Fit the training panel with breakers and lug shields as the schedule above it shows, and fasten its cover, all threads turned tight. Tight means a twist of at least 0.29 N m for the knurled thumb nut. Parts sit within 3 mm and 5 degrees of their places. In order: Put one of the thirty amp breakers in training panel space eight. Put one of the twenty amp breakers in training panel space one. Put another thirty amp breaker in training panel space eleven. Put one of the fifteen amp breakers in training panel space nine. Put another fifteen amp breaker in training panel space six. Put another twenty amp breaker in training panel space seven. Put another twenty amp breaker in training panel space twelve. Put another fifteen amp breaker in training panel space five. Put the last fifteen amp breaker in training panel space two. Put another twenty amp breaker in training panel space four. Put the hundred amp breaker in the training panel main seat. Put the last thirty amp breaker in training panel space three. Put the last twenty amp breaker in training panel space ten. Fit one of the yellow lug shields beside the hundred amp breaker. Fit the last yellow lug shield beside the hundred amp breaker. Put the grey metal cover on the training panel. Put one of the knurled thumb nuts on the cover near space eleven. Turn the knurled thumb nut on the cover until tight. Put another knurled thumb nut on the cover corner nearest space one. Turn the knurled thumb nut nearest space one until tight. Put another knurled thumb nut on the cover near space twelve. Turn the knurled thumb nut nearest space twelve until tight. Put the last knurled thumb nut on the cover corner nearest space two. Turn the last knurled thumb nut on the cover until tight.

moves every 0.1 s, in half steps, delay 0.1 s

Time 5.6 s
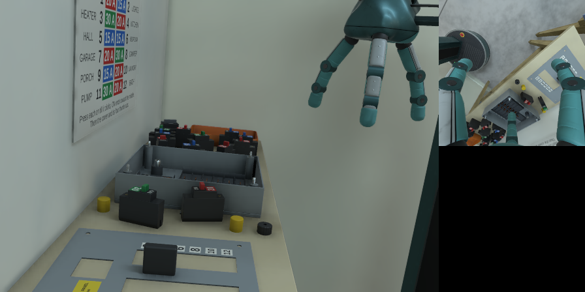C513 R554515401500600500403500478148t500416653i573542653m427542653e576437446

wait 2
R495504501500504500500
R486510503501508503500
R477518507501514505500
R469522509500520507500
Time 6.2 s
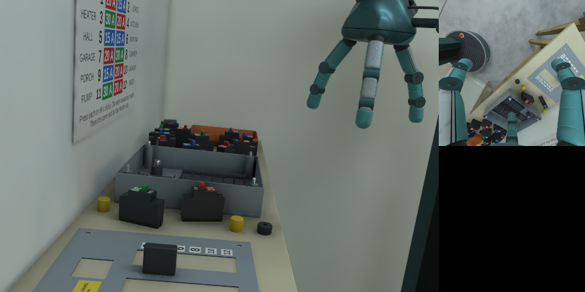C513 R552517401499600500402499482148t500416653i573542653m427542653e575441448

R464528514500526507500e491540515
R458532517502530508500e492556525
R455536525501536510500e490566529
R453538528501540510500e494566534
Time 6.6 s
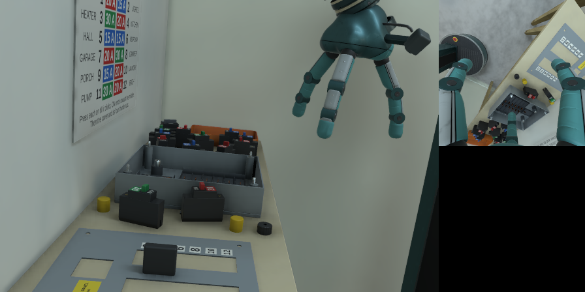C513 R543523405493600502400493502148t500416653i573542653m427542653e573451452

R453540535501544510500
R458544543500546507500
R462540547500550507500
R470538554499552506500
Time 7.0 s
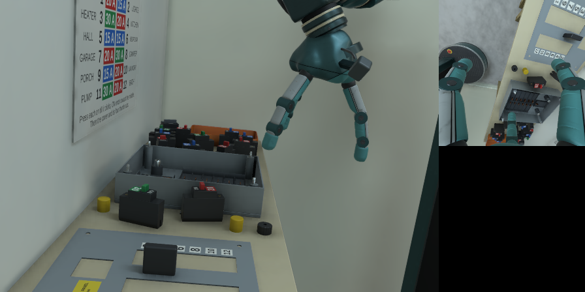C513 R534532413488599506407487535148t500416653i573542653m427542653e572466462

R477536558497552505500
R485532561496554502500
R494528561496554502500
R501524561496552500500
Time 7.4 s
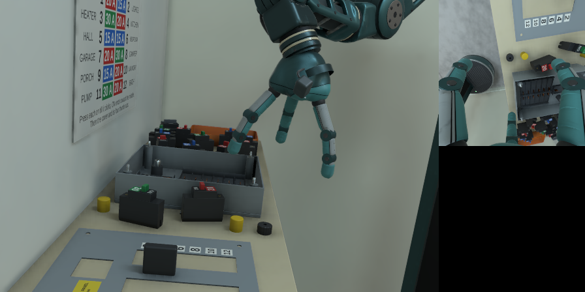C513 R529539426489599509429486569148t500416653i573542653m427542653e577483474

R507520558494548499500
R514514555492546498500
R519510551493542496500
R522506546493540496500
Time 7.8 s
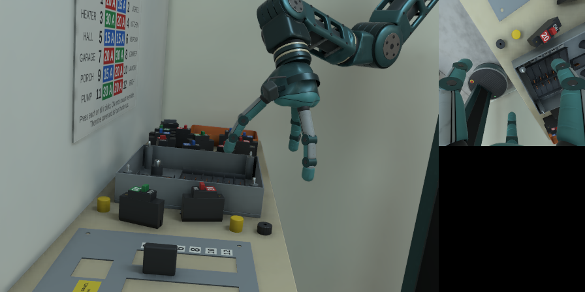C513 R531543438494600507458491590148t500416653i573542653m427542653e584495486

R523502539493536496500
R522500534493530496500
R519500527493524496500
R518500520495518497500
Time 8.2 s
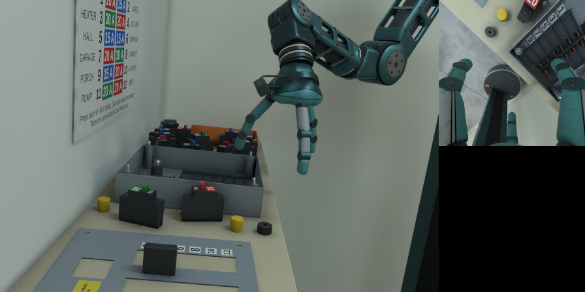C513 R536544447498600503482497598148t500416653i573542653m427542653e591502493

R512498514497514498500
R508498510498508499500
hold
hold
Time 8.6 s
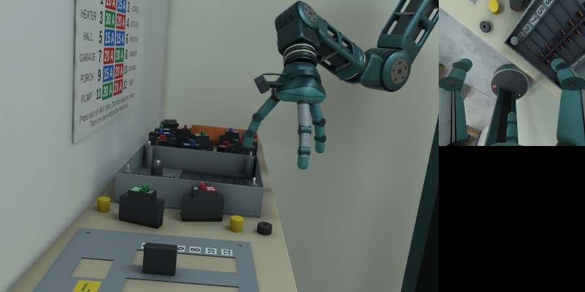C513 R539543449500600500491500600148t500416653i573542653m427542653e594504495

R498500499500500500500
hold
R500500500
B506500497
B519500491
B535499483
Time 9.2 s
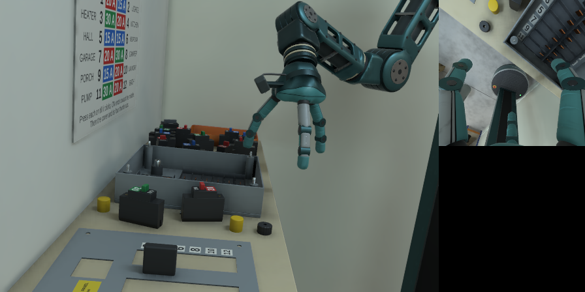C513 R538543450499600500491500600148t500416653i573542653m427542653e591504495

B547499476
B552499475
R490504501 B549499477
R501500503 B538499481
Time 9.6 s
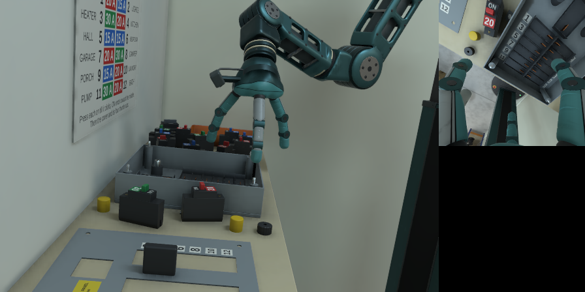C513 R512544453500600500498500600148t500416653i573542653m427542653e569504496

R511496502 B522500489
hold
hold
hold
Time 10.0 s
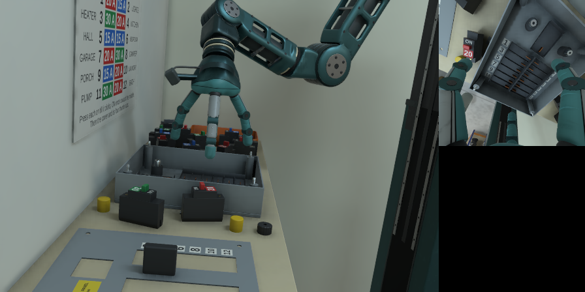C513 R503544456500600500501500600148t500416653i573542653m427542653e563504496

hold
hold
hold
hold
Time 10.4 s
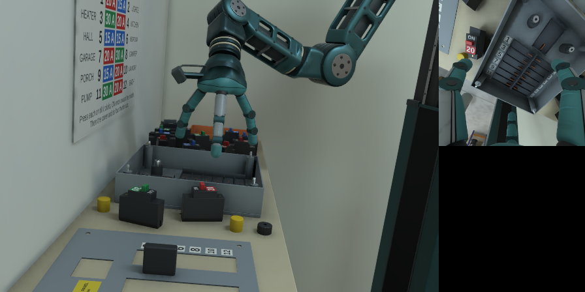C513 R503544456500600500501500600148t500416653i573542653m427542653e563504496

hold
R500500516500508500500
R491502534500518500500
R484504551499528502500
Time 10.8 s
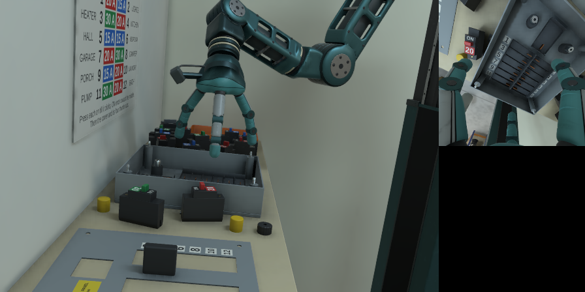C513 R503544458500600500505500600148t500416653i573542653m427542653e564505497

R481506563499534502500
R482506569499536502500
R482504569499538502500
R483504567500538500500
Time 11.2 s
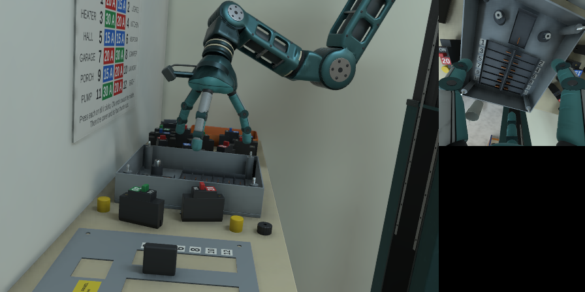C513 R499545471499600499530501595148t500416653i573542653m427542653e567507503

R482504569500538500500
R482506569499536502500
R481506568499536502500
R481504568502536501500
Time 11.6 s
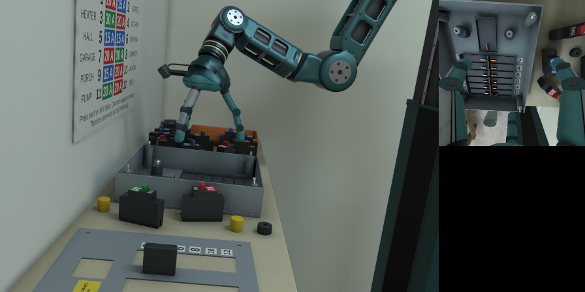C513 R495546486498600498555502583148t500416653i573542653m427542653e569508508

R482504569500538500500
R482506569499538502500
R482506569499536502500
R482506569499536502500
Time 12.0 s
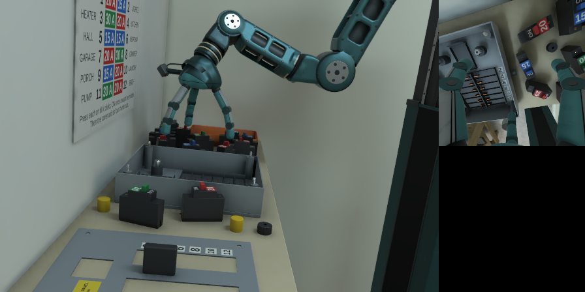C513 R491547501497600498577503564148t500416653i573542653m427542653e570508511

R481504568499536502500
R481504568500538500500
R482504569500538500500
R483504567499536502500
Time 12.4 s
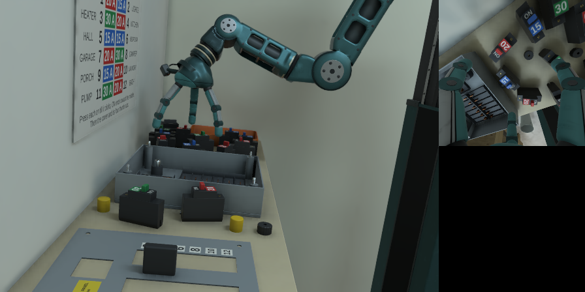C513 R487548516497600498591504540148t500416653i573542653m427542653e568507515

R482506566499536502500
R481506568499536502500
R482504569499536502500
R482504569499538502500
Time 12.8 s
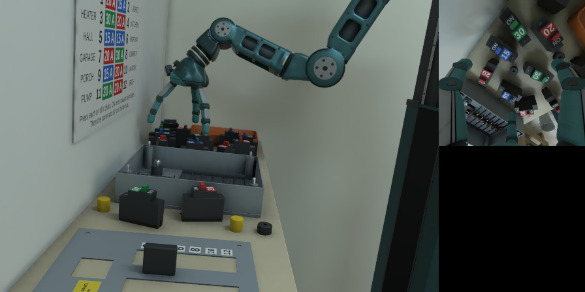C513 R483549531495600498599505514148t500416653i573542653m427542653e566506519

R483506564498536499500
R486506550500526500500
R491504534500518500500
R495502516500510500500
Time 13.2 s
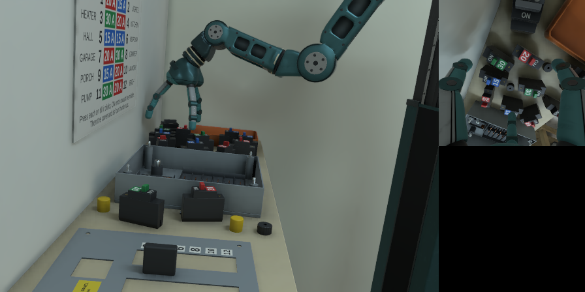C513 R480550543495600498599505491148t500416653i573542653m427542653e562504522

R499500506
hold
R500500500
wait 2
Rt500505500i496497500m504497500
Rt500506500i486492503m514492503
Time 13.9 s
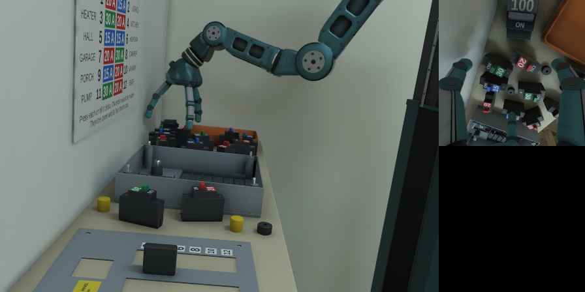C513 R479551545494600498599505488148t500417653i572541653m428541653e562504523

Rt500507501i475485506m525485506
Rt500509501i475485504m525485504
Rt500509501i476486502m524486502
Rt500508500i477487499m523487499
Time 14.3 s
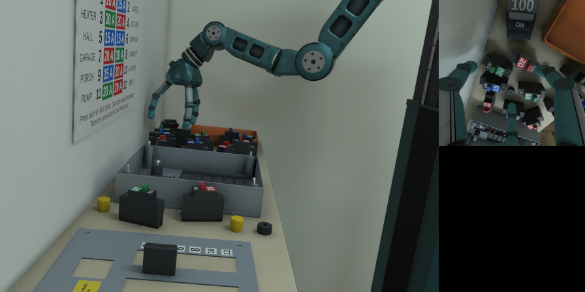C513 R479550545494600498599505488099t500428654i544525658m456525658e562504523

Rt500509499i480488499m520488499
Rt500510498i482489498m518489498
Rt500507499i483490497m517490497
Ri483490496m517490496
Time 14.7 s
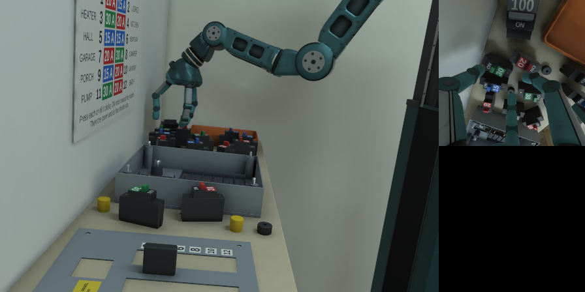C513 R479550545494600498599505488056t500440652i521512656m479512656e562504523

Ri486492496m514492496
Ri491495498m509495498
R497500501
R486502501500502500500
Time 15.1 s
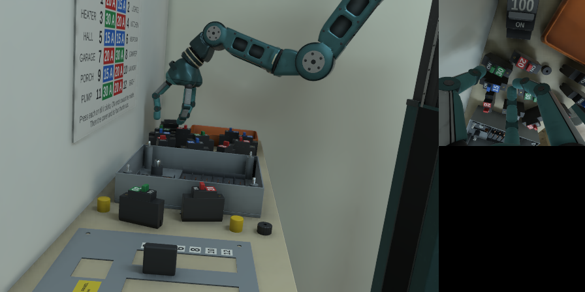C513 R479551545495600498599505488036t500440652i508505653m492505653e562503523

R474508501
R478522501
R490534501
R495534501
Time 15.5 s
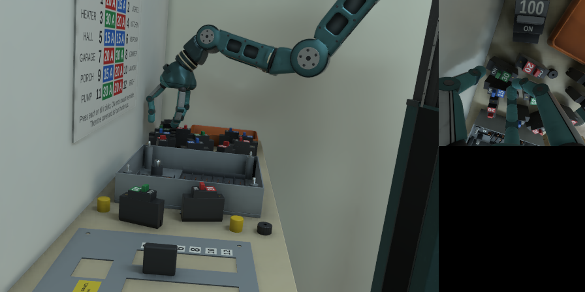C513 R475555545495600498599505487035t500440653i508504653m492504653e558502523

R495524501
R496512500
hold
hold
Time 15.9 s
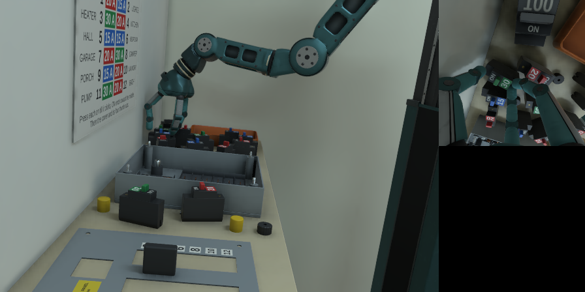C513 R474558545494600498599505487035t500440653i507504653m492504653e558501524

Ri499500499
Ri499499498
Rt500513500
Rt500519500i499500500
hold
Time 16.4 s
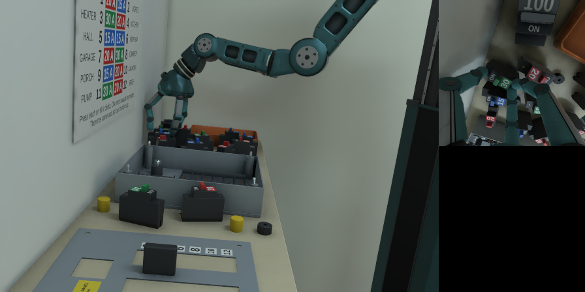C513 R474558545494600498599505487029t500450653i507504652m492504653e558501523

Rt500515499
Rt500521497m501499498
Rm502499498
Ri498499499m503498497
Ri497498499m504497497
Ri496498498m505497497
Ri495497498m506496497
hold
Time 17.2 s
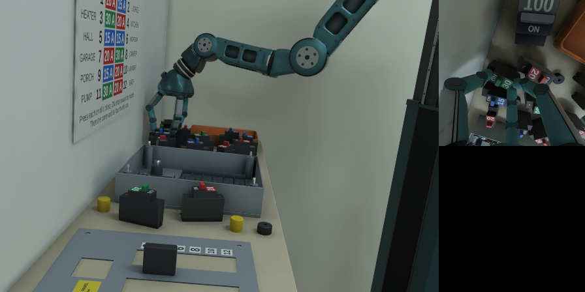C513 R474558545494600498599505487027t500453653i508505653m492505653e558501523

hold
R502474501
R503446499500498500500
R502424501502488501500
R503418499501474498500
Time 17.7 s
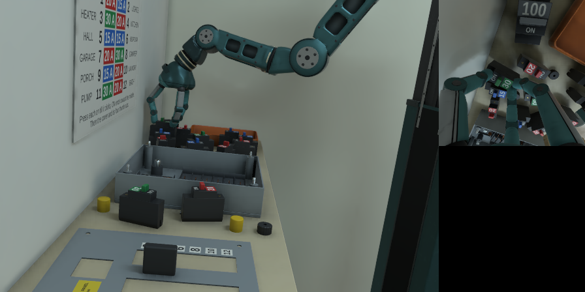C513 R475549545494600498599505491027t500453654i508505653m492505653e558501524

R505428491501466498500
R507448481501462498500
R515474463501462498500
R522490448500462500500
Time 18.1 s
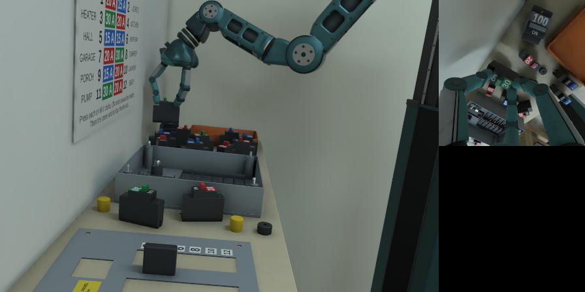C513 R477537541496600498598504518027t500453654i508505653m492505653e556500525

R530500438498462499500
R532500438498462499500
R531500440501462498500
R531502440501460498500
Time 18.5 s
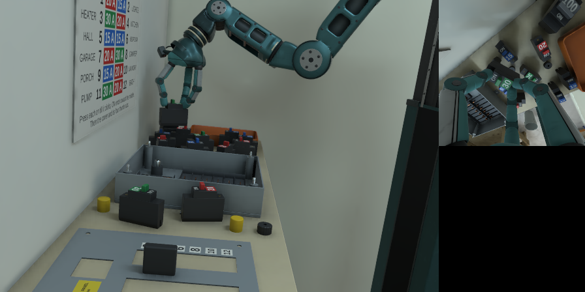C513 R484537528497600497589504545027t500453654i508505653m492505653e561503521

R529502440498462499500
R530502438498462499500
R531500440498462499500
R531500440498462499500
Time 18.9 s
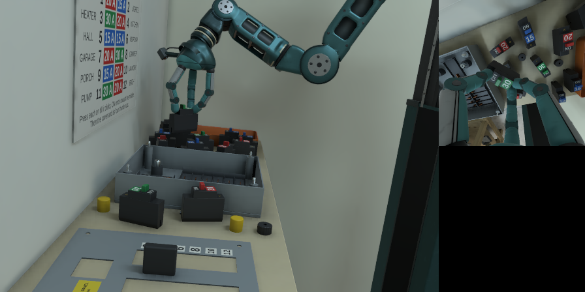C513 R490538514499600497572503569027t500453654i508505653m492505653e564505517

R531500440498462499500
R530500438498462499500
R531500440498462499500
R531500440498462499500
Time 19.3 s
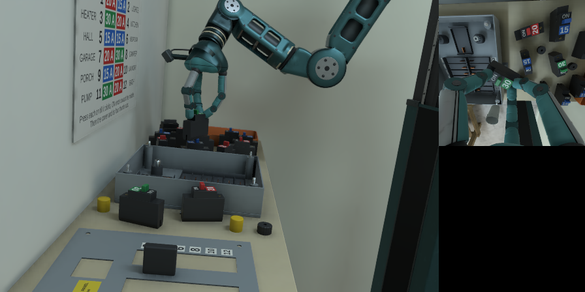C513 R497538501500600496549504587027t500453654i508505653m492505653e566507513

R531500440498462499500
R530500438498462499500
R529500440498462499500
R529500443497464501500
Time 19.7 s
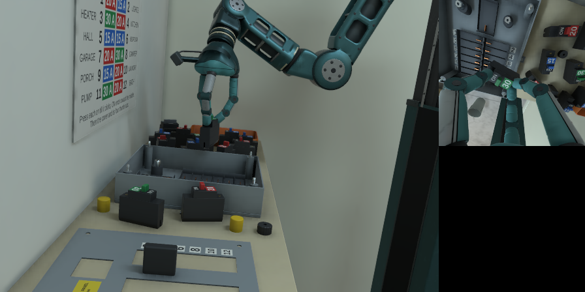C513 R504538488501600496522504597027t500453654i508505653m492505653e567507509

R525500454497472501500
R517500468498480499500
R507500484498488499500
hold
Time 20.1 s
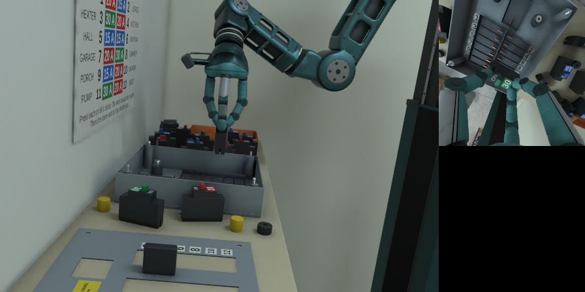C513 R508538480502600495506505600027t500453654i508505653m492505653e568507507

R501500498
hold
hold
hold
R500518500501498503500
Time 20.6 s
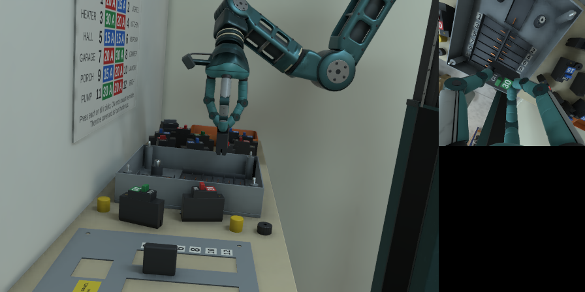C513 R508538480502600495506505600027t500453654i508505653m492505653e568507507

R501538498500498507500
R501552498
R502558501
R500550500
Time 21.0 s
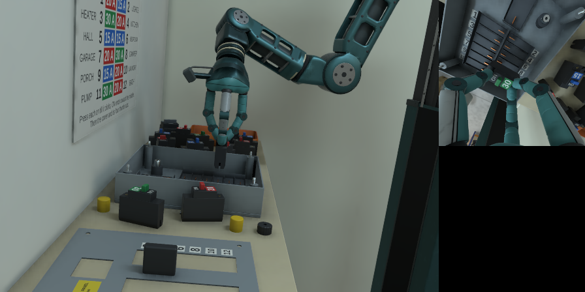C513 R508549480499600495505505600027t500453654i508505653m492505653e572509507

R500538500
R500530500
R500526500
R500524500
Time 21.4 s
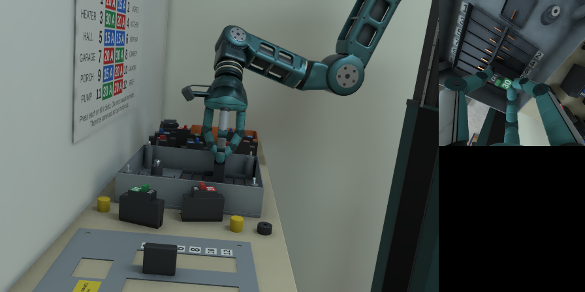C513 R507555480499600495505505600027t500453654i508504653m492505652e574509507

R502528501
R503528499i500500499m501499500
R503526499
R501514498i499500500m502499501
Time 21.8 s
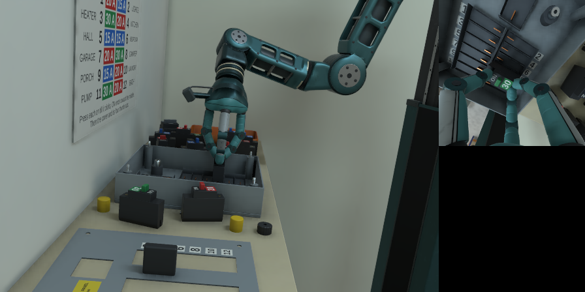C513 R508556480498600494504506600027t500453653i508505652m492504652e574509507

R500500500m502499502
R500494500
R500492500
hold
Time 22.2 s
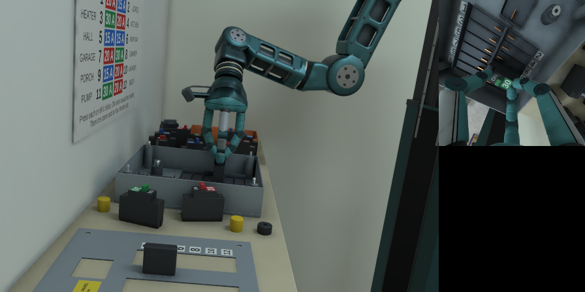C513 R508555480499600495505505600028t500453654i509505653m492505654e574509507

R500494500
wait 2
Rt500479499i497498499m501500497
Rt500468496i495497498m498501498
Rt500467495i494496497m497502498
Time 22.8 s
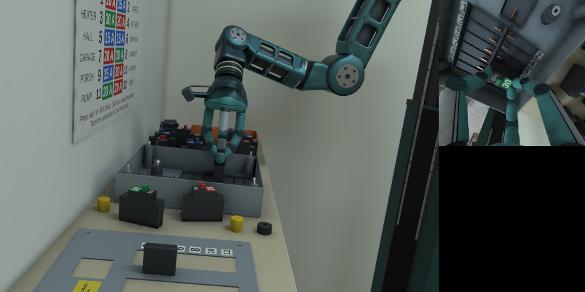C513 R508555480499600495505505600033t500445654i508505653m491505654e574509507

Rt500489498i494496496m500500497
Rt500509502m502499499
Rt500515503
Rt500511502i497498498m502499501
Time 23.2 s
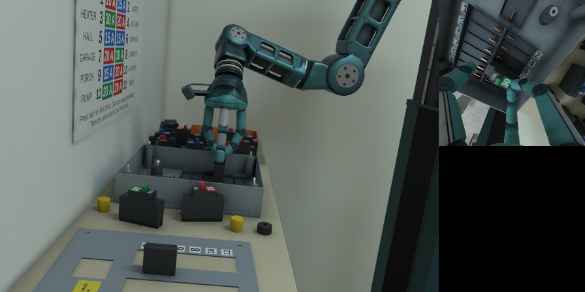C513 R508554480499600495505505600042t500429652i506503652m491505652e574509507

Ri499499499
Rt500502500i500500499
Ri501501500
Rt500501500i501501501
Ri501501502m503499500
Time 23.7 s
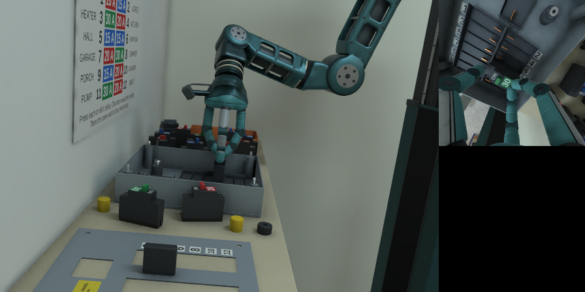C513 R508554480499600495505505600038t500437653i507504652m492505653e574509507

R500498500m504498499
R501476503505500499500i501500502
R500456512510504499500i500500501m504497498
R507464546508518498500t500501500i499499499m501499499
R516486582503532499500t500502499m499501500
